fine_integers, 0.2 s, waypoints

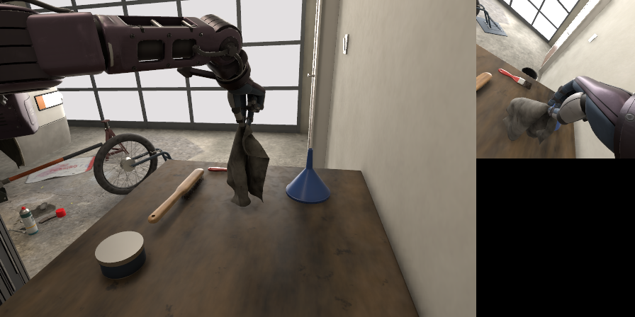R 520 -386 215, 7 4 -100, 84 53 8, 0, tips 13 36 102, 19 48 104, 5 46 104, -8 36 47, -18 35 43. Camera 213 -872 381, 47 79 -40, 85 -53 -4
52050,-38572,21519,15003,27090,1111,0,1322,3589,10236,1949,4760,10442,531,4617,10430,-849,3611,4708,-1828,3470,4282

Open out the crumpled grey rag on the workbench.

49414,-42819,19519,15723,26678,1132,0,1330,3871,10136,1925,4702,10397,514,4510,10294,-895,3562,4666,-1796,3469,4276
